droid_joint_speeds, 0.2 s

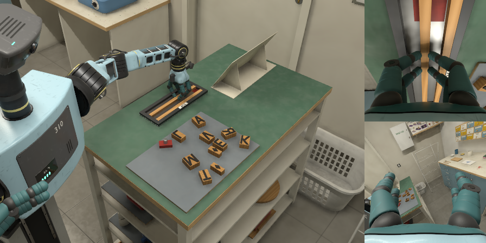R joints 27 53 42 128 -70 82 -71, 367 -274 551, 66 75 -10, 68 -65 -34, 112, tips 19 -66 131, 19 66 131, -19 66 131, -19 -66 131. L joints -39 59 52 52 -111 82 -80, 153 745 22, 5 -3 -100, 93 -36 6, 10, tips 18 13 130, 19 -14 130, -19 -14 130, -19 13 130. Torso joints 781. Base. Camera 659 -486 1032, -28 70 -66, 93 37 0

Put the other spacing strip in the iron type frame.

[0.00, 0.00, 0.00, 0.00, 0.00, 0.00, 0.00, 0.00, 0.000, 0.000, 0.000, 0.000, 0.000, 0.000, 0.000, 0.000, 0.000, 0.000, 0.000, 0.000, 0.01, 0.00, -0.01, 0.00, 0.00, -0.01, 0.00, 1.00, 0.000, 0.043, 0.015, 0.000, -0.077, 0.042, 0.000, -0.070, 0.040, 0.000, 0.066, 0.035, 0.000, 0.000, 0.000, 0.00]
